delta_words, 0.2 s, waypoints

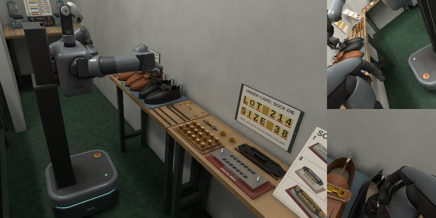R -28 609 1559, 0 100 0, 96 0 27, 0, tips 16 33 108, 25 55 109, 6 45 65, -13 42 58. L -528 609 1832, 2 100 1, -64 0 77, 45, tips 17 -4 124, 27 -88 125, 6 -44 75, -13 -40 66. Base. Camera 1485, 2 48 88, 100 -3 0

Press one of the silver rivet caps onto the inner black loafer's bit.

R down 3 near 1 tipaway 0t502511495i499489494m500500499r500501500 L right 0 close 1t500500500i500500500m500500500r500500500 B500500500
